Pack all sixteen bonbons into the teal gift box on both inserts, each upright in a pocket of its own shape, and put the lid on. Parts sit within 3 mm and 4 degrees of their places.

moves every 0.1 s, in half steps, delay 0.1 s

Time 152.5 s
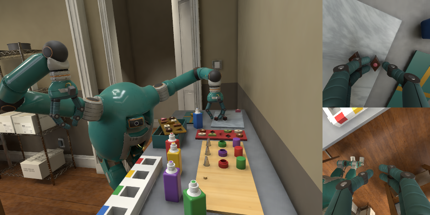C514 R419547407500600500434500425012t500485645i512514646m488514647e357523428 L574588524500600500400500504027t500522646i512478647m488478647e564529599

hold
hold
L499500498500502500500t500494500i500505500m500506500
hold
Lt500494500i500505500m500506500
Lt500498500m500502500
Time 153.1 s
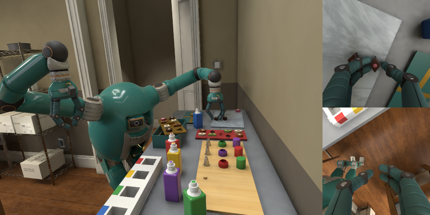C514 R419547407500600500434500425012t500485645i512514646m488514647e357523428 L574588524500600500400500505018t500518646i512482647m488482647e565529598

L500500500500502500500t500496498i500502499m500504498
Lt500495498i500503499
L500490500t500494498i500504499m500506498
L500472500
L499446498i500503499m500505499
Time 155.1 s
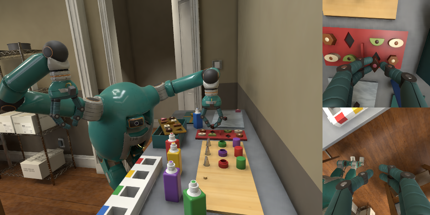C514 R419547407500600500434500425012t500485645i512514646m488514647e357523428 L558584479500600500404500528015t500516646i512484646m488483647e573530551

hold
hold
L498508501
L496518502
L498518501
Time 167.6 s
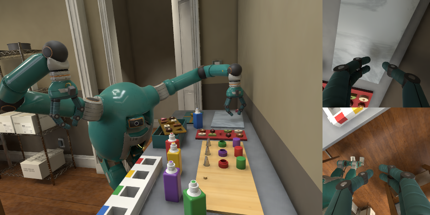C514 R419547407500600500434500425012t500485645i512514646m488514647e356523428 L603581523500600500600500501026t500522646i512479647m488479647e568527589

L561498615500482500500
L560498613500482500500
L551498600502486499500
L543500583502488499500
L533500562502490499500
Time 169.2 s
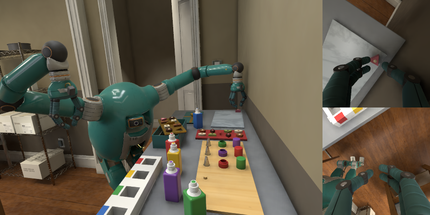C514 R419547407500600500434500425012t500485645i512514646m488514647e357523428 L620583557501600500598499520025t500521645i512479647m488480647e561529604

L504530494
L504524494t500503501
L504518494
L504512494
hold
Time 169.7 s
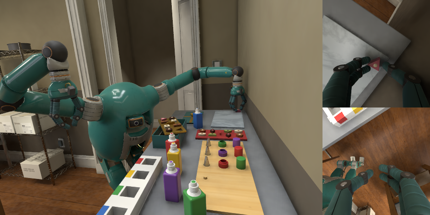C514 R419547407500600500434500425012t500485645i512514646m488514647e356523428 L619588557501600500598499520026t500523646i512479647m488480647e561530604

hold
hold
L504504494502504504500t500495500i500505500m500506500
Lt500494500
L503504492500504504500t500494500i500505500m500506500
L499504494500504504500t500494500i500505500m500505500
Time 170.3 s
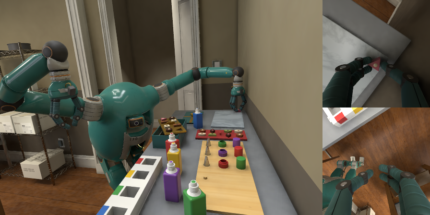C514 R419547407500600500434500425012t500485645i512514646m488514647e356523428 L620588557500600500598500519016t500517646i512483647m488485647e562530604

L499502494502504504500t500498499i500501500m500502499
L500500496501504502500t500495498i500503499m500504498
L498488496t500497498i500502499m500503498
L499472498t500495499i500504499m500505499
L499442498t500496499m500504499
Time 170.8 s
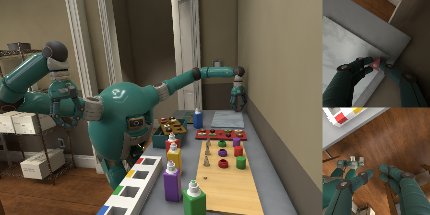C514 R419547407500600500434500425012t500485645i512514646m488514647e356523428 L620585556499600500599501516013t500515645i512485647m488486646e562529603

L496416496
L484400486
L468398471
L445422447t500495498
L423454426i500504499m500505499
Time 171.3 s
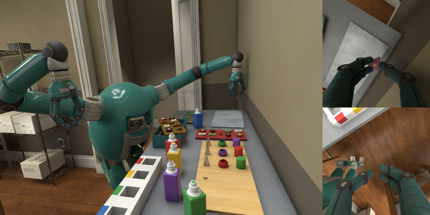C514 R419547407500600500434499425012t500485645i512514646m488514647e357523428 L613562550500600500599500516012t500515646i512485647m488486647e563527600

L412480416t500494498e503486483
L409494415m500505498
L408498414i500504498
L408502414499502503500
L407502412
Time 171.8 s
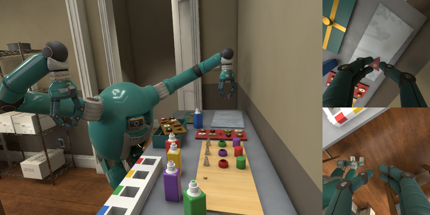C514 R419547407500600500434499425012t500485645i512514646m488514647e357523428 L589559526500600501599500516012t500515646i512485646m488487647e565523593

L408500414
L408500414t500495498i500503499m500504499e511478437
L408500414
L408500414t500496498
L408500414
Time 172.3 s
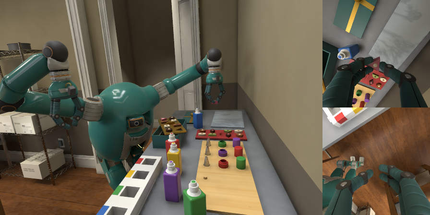C514 R419547407500600500434499425012t500485645i512514646m488514647e357523428 L565559502500600500599500516012t500515645i512485646m488486647e569518574

L408500414t500496499
L408500414e488474403
L408500414e480472401
L408500414e473476400
L408500414
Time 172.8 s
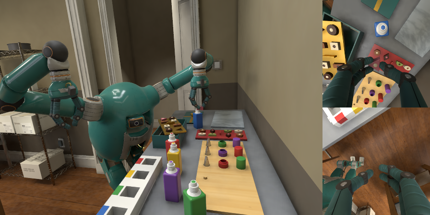C514 R419547407500600499434499425012t500485645i512514646m488514647e357523428 L540559478500600500599500516012t500515646i512485646m488487647e565512547

L409502415500502500500
L410504417
L417512423
L438528442
L462542463
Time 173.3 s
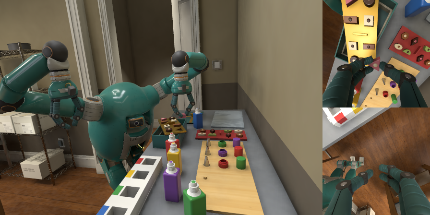C514 R419547407500600500434499425012t500485645i512514646m488514647e357523428 L518562457500600501599500515012t500515646i512485646m488487647e554510522

L482540482
L495528494
L500514500
hold
L501500502
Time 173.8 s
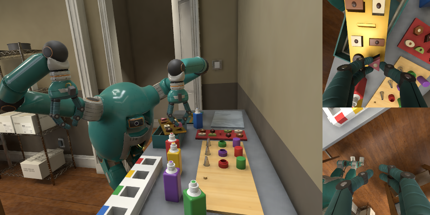C514 R419547407500600500434500425012t500485645i512514646m488514647e357523428 L516569455500600500599500515012t500515646i512485646m488487647e553513519

hold
L500502500
L500510500497498499500
L501518502497496499500
L503516501500496500500
L503512501
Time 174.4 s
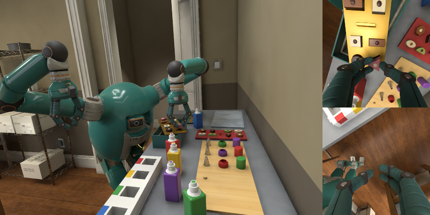C514 R419547407500600500434500425012t500485645i512514646m488514647e357523428 L516571455500600499599500516012t500515646i512485646m488487647e554514519

L500510500
L500508500
L500506500
hold
hold
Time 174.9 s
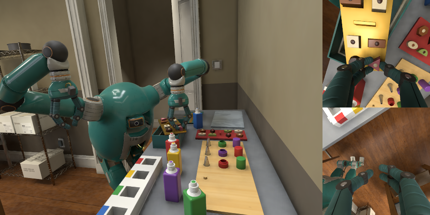C514 R419547407500600500434500425012t500485645i512514646m488514647e357523428 L516573455500600500599500517012t500515646i512485646m488487647e555515519

L500500500
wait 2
Lt500498499i500501500m500502499
Lt500501500i500501500m500501500
Lt500502500i500498500m500498500
Lt500503500i500497500m500497500
Lt500504500i500495500m500496500
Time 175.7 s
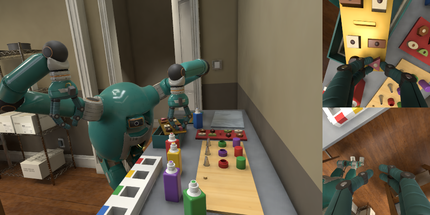C514 R419547407500600500434500425012t500485645i512514646m488514647e357523428 L516573455500600500599500517016t500517646i512484646m488485647e555515519

Lt500504500i500495500m500494500
Li500497500m500496500
Li500499500
hold
L500498500
L500492500
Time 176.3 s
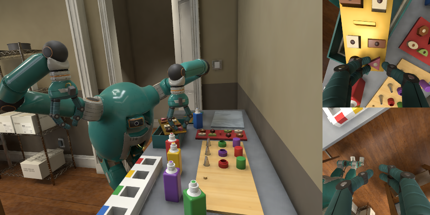C514 R419547407500600500434500425012t500485645i512514646m488514647e357523428 L516573455500600500599500517024t500521646i512480646m488480647e555515519

L500480500
L496470506500516500500
L491468518502542499500
L486474529503568501500e504492513
L483486537503584501500
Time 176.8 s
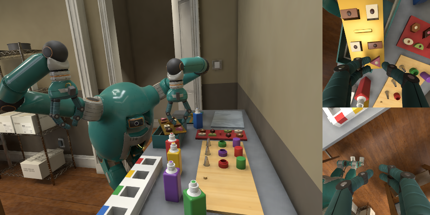C514 R419547407500600500434500425012t500485645i512514646m488514647e357523428 L515567458500600501599500488024t500521646i512480646m488480647e555513521

L482494540503592501500
L483498542503596501500
L482498540504594503500
L482498540504592503500
L484500535504582503500
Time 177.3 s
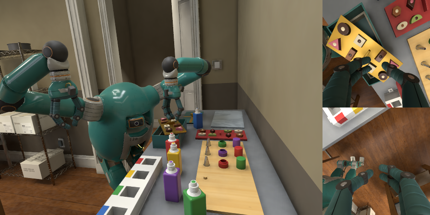C514 R419547407500600500434500425012t500485645i512514646m488514647e357524428 L510565469500600503555503417024t500521646i512480646m488480647e558516523

L487500529504568503500
L490500521501552502500
L494500514501534502500e501500502
L497500508501518502500
hold
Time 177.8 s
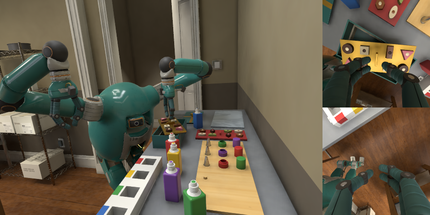C514 R419547407500600500434500425012t500485645i512514646m488514647e357523428 L507565474499600505515505401024t500521646i512480646m488480647e560518524

hold
L499500498
hold
L500504500t500494499i500505500m500505499
L500512500
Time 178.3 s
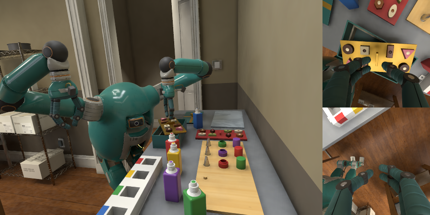C514 R419547407500600500434500425012t500485645i512514646m488514647e357523428 L507566474499600505515505401023t500520646i512480646m488481647e560518524

L498518501t500495500m500505500
L498520501t500498499m500502499
L500520500t500495498i500503499m500504499
L499520498t500500501i500501500m500501500
L499518498t500501501
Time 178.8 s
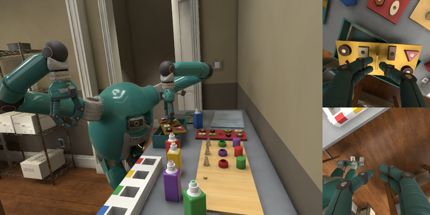C514 R419547407500600500434500425012t500485645i512514646m488514647e357523428 L507571474499600505515505401010t500513644i512486646m488487646e560521523

L500514500m500499501
L501508502
L500504500
hold
hold
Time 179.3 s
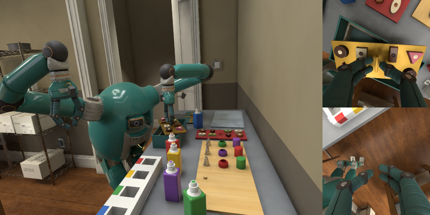C514 R419547407500600500434500425012t500485645i512514646m488514647e357523428 L507573474499600505515505401013t500515646i512485646m488485647e561522523

hold
Lt500495500i500504500m500505500
L503500501501502497500
L503502501t500495500i500505500m500505500
Lt500495500i500505500m500505500
Lt500500499i500505500m500505500
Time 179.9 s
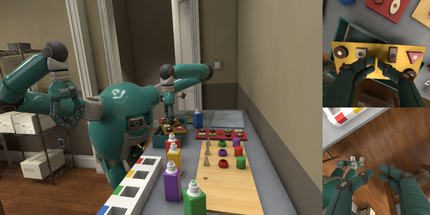C514 R419547407500600500434500425012t500485645i512514646m488514647e357523428 L507573474500600505514505401003t500511646i512490647m488490647e561522523

Lt500499500i500501500m500501500
Lt500492497i500504498m500505498
L500500500t500485493i500508496m500509495
L500494500t500481490i500512494m500513493
L500484500500502500500t500483491
L498476501498510501500t500483492i500513494m500513494
L496474500500520500500
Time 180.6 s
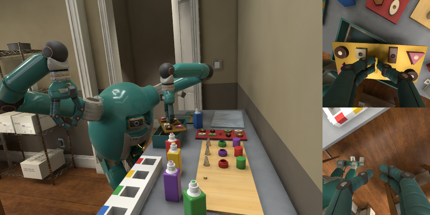C514 R419547407500600500434500425012t500485645i512514646m488514647e357523428 L507570475500600505511505401000t500509645i512491646m488492646e560521523

L494480501500532500500
L492490502500542500500
L492498502501540502500
L494500501501532502500
L496502502500520500500
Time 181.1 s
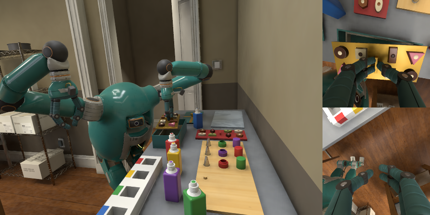C514 R419547407500600500434500425012t500485645i512514646m488514647e357523428 L505568475501600505477505403000t500509645i512491646m488491646e559522521

L498504501500512500500
L500502500500506500500
hold
hold
L502506499
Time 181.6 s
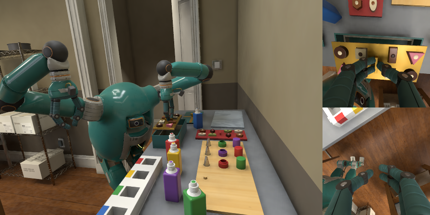C514 R419547407500600500434500425012t500485645i512514646m488514647e357523428 L505569475501600505473505404000t500509645i512491646m488491646e559523521

L504514498501502497500
L507522496
L507526496501502502500
L505530497499502507500
L504530500496500511500e515522513
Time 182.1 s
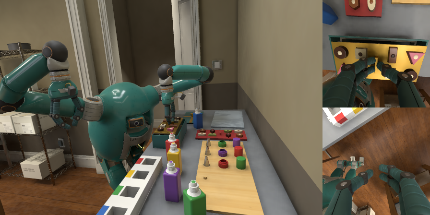C514 R419547407500600500434500425012t500485645i512514646m488514647e357523428 L506575474500600505472505404000t500509645i512491646m488491646e561527521

L503524501496500511500e514516515
L500518500
L500516500499500503500
L502514499
L508510503
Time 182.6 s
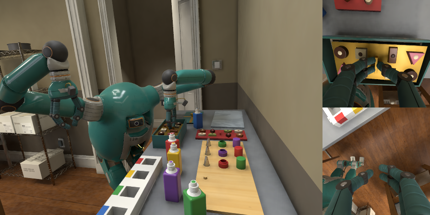C514 R419547407500600500434500425012t500485645i512514646m488514647e357524428 L507580474495600503472501404000t500509645i512491646m488491646e564530523

L510504506
L504504504502500495500
L498508501502500490500
L495508498503500487500
L495508498504500489500
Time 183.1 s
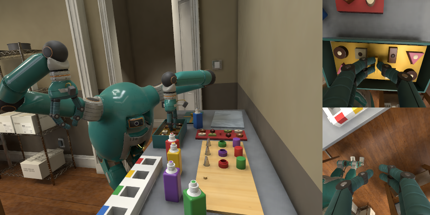C514 R419547407500600500434500425012t500485645i512514646m488514647e357524428 L507582475501600505472505404000t500509645i512491646m488491646e563530522

hold
L500500500501500497500
hold
hold
L499502498
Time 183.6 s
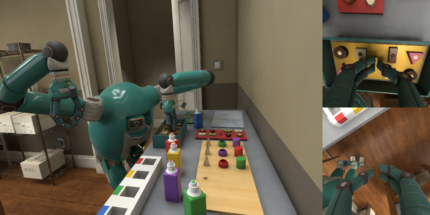C514 R419547407500600500434500425012t500485645i512514646m488514647e357524428 L507583475504600506472507404000t500509645i512491646m488491646e562529520

L499506498
L497514499
L497516499
L499516498
L500514500501500502500
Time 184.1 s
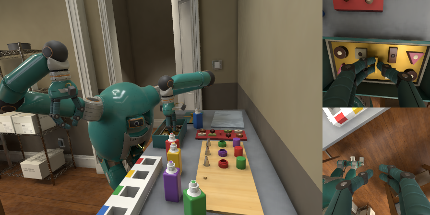C514 R419547407500600500434500425012t500485645i512514646m488514647e357524428 L507586474504600506472507404000t500509645i512491646m488491646e562531519

L498510501
hold
hold
L500500500
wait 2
Lt500488495i500510496m500510496
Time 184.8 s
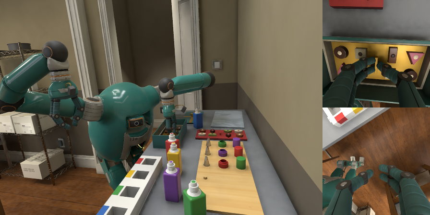C514 R419547407500600500434500425012t500485645i512514646m488514647e357524428 L507588474503600506472507404003t500511646i512490647m488490647e562532519

Lt500496499i500504499m500504499
Lt500501500i500499500m500499500
Lt500502500i500498500m500498500
Lt500503499i500497499m500497499
Lt500504499i500496499m500496499
Li500497500m500497500
hold
Lm500499500
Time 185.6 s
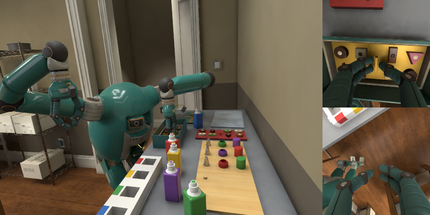C514 R419547407500600500434500425012t500485645i512514646m488514647e357524428 L507588474503600506472507404012t500515645i512486646m488486646e562532519

Lm500499500
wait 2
L500496500
L500486500
L500470500
L504442498500496500500
L515422499500488500500
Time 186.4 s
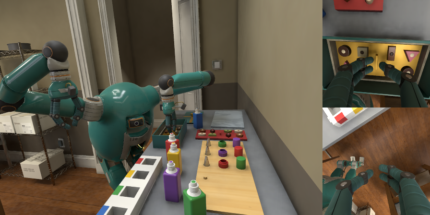C514 R419547407500600500434500425012t500485645i512514646m488514647e357524428 L507581474503600506473507404012t500515645i512486646m488486646e561529520

L554434496497458499500
L597460492496426500500e528474566
L622482489496408500500
L630494487497402499500
L631502489498400501500
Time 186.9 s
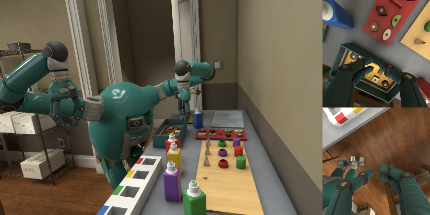C514 R419547407500600500434500425012t500485645i512514646m488514647e357523428 L532570472500600504538504407012t500515645i512486646m488486646e567524535

L631502489498400501500
L626502489499402503500
L615506490501410502500
L585528492500434500500
L549550496500462500500
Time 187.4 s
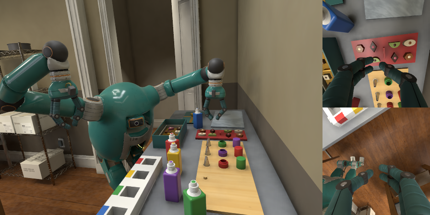C514 R419547407500600500434500425012t500485645i512514646m488514647e357523428 L563573471495600502594505466012t500515645i512486646m488486646e571527543

L519548497499484498500
L504532500
L500516500
hold
hold
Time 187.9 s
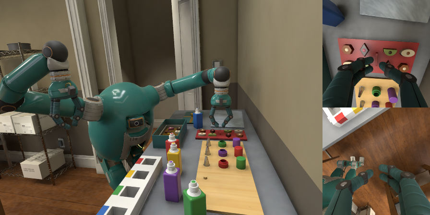C514 R419547407500600500434500425012t500485645i512514646m488514647e357523428 L565581470496600501596504472012t500515645i512486646m488486646e572530544

hold
L497504499
L497510499
L500520500e501502502
L500526500501500502500e501504497
L499524498
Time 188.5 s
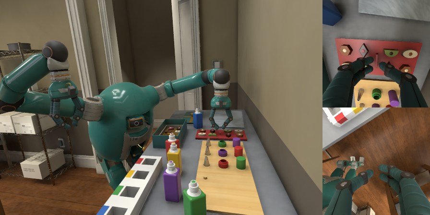C514 R419547407500600500434500425012t500485645i512514646m488514647e357523428 L565585470495600502596505472012t500515645i512486646m488486646e572531544

L499522498
L500516500
L500510500
L500504500
hold
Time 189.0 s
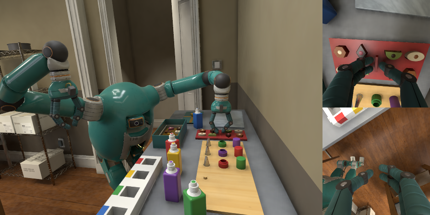C514 R419547407500600500434500425012t500485645i512514646m488514647e356523428 L565588470495600502596505472012t500515645i512486646m488486646e572532544

L500500500
hold
Lt500497500i500504500m500504500
Lt500496500m500505500
L500502500i500505500
L501504502t500496501i500505500m500505500
Lt500501500i500505500m500505500
Lt500501500i500501500m500501500
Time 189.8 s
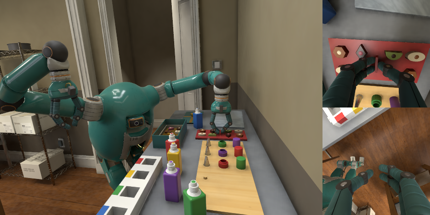C514 R419547407500600500434500425012t500485645i512514646m488514647e356523428 L565589470495600502596505472004t500512646i512491647m488491647e572533544

Lt500494497i500504498m500504498
Lt500486494i500508496m500508496
Lt500482491i500512494m500511494
L500492500t500484492
L500480500t500484492m500512494
L499460498m500512495
L500442500
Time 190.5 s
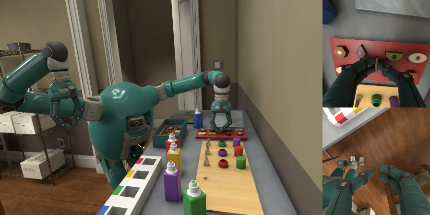C514 R419547407500600500434500425012t500485645i512514646m488514647e356523428 L565586470495600502596505472001t500510645i512492646m488492646e572531544

L498422501
L498406501
L497392499
L496388500499504498500
L472406503499520498500e476446492
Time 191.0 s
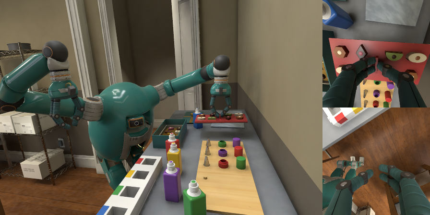C514 R419547407500600500434500425012t500485645i512514646m488514647e357523428 L565562470495600501596505472001t500510645i512492646m488492646e568521541

L447432506499538498500e477448498
L424462509499554498500e483466497
L409488509499566498500
L402500510500572500500
L401500511502572499500
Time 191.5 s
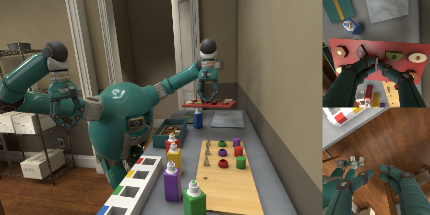C514 R419547407500600500434500425012t500485645i512514646m488514647e357523428 L547550472498600502574503433001t500510645i512492646m488492646e564513540

L401500511502570499500
L402500510500570500500e482484478
L402500510500572500500e475474477
L402500510502572499500e472478467
L402500510503570501500e471490454
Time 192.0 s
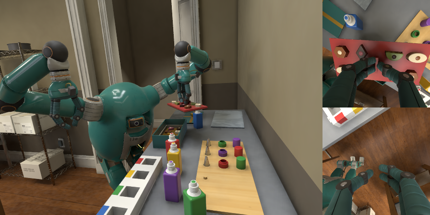C514 R419547407500600500434500425012t500485645i512514646m488514647e357523428 L518550474501600504509503400001t500510645i512492646m488492646e559509532

L407506510503566501500e473498453
L436540507501546502500e487514464
L468570503501524502500e505528479
L489578501
L498562501
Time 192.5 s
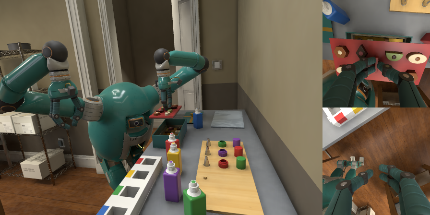C514 R419547407500600500434500425012t500485645i512514646m488514647e357523428 L503560476502600505472505404001t500510645i512492646m488492646e556513523

L500542500
L500524500
L502510499
hold
L500500500
